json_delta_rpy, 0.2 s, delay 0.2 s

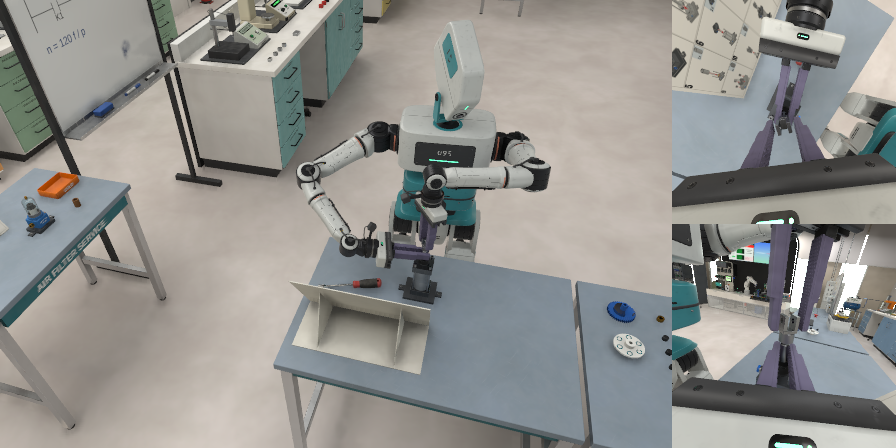R 430 -27 190, -16 98 -14, 99 16 0, 15. L 430 -30 244, 0 0 -100, -87 -49 0, 37. Base. Camera 1636 -54 1348, -74 -17 -65, -20 98 -3

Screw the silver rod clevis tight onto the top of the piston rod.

{"right": {"grip": 0.00}, "left": {"position": {"x": 0.3, "y": 0.2, "z": -0.1}, "rotation": {"roll": 0.0, "pitch": 0.0, "yaw": 24.3}}}
